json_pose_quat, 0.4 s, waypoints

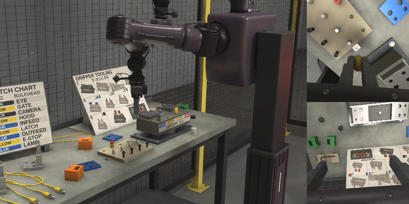R 530 -122 400, 0 0 -100, 0 100 0, 110. L 417 195 147, 0 0 -100, 69 -72 0, 12. Base. Camera -737 1559 657, 59 -76 -25, -79 -62 1
{"right": {"position": [0.530, -0.122, 0.400], "rotation": [0.001, 0.000, -1.000, 0.001], "gripper": 0.110}, "left": {"position": [0.417, 0.195, 0.147], "rotation": [0.001, -0.928, -0.372, -0.003], "gripper": 0.012}, "base": [0.000, 0.000, 0.000]}

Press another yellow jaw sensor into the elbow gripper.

{"right": {"position": [0.530, -0.124, 0.400], "rotation": [0.000, 0.000, -1.000, 0.000]}, "left": {"position": [0.385, 0.036, 0.148], "rotation": [0.001, -0.988, -0.157, 0.001], "gripper": 0.000}}
